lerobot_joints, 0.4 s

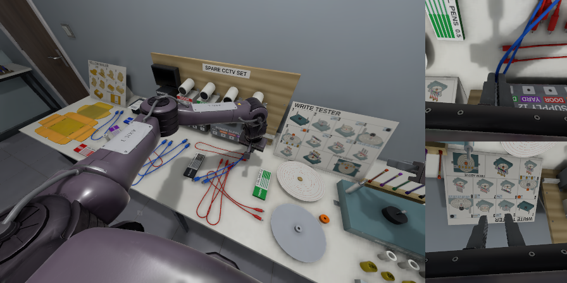R joints 19 103 -16 120 -36 -2 107, 554 -356 315, 76 20 -61, -25 97 0, 26. L joints 85 17 -94 72 -69 -18 137, 626 44 113, 35 -4 -93, 10 100 -1, 3. Torso joints 740. Base. Head 24 46. Camera 129 30 652, 63 28 -72, 41 -91 0
{"right_j1.pos": 18.8, "right_j2.pos": 102.8, "right_j3.pos": -15.9, "right_j4.pos": 119.9, "right_j5.pos": -35.9, "right_j6.pos": -1.7, "right_j7.pos": 106.7, "right_grip.pos": 24, "left_j1.pos": 85.4, "left_j2.pos": 16.9, "left_j3.pos": -94.1, "left_j4.pos": 71.9, "left_j5.pos": -68.9, "left_j6.pos": -18.0, "left_j7.pos": 137.0, "left_grip.pos": 3, "t1.pos": 739.7, "forward.pos": 0.0, "left.pos": 0.0, "turn_left.pos": 0.0, "pan.pos": 23.9, "tilt.pos": 46.1}

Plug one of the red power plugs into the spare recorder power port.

{"right_j1.pos": 18.8, "right_j2.pos": 102.8, "right_j3.pos": -15.9, "right_j4.pos": 119.9, "right_j5.pos": -35.8, "right_j6.pos": -1.7, "right_j7.pos": 106.7, "right_grip.pos": 24, "left_j1.pos": 88.9, "left_j2.pos": 20.0, "left_j3.pos": -92.8, "left_j4.pos": 75.4, "left_j5.pos": -66.3, "left_j6.pos": -15.5, "left_j7.pos": 125.3, "left_grip.pos": 0, "t1.pos": 739.9, "forward.pos": 0.0, "left.pos": 0.0, "turn_left.pos": 0.0, "pan.pos": 23.9, "tilt.pos": 46.1}
